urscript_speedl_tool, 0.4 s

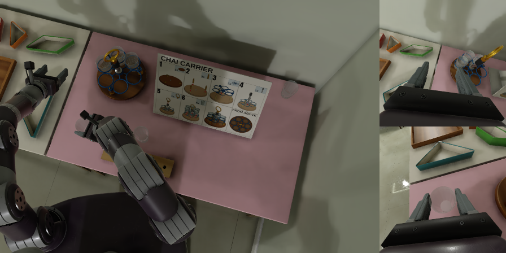R -421 1413 366, -71 65 28, 37 1 93, 59. L -491 1264 529, 15 64 76, 98 0 -19, 66. Base. Camera 1510, 0 97 25, 100 0 0

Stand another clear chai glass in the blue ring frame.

speedl(in_tool([0.115, 0.101, -0.087, -0.24, 0.00, 0.19]), a=5) # right
rq_move(111) # right
speedl(in_tool([0.000, 0.000, 0.000, 0.00, 0.00, 0.00]), a=5) # left
rq_move(75) # left
set_base([0.000, 0.000, 0.000])
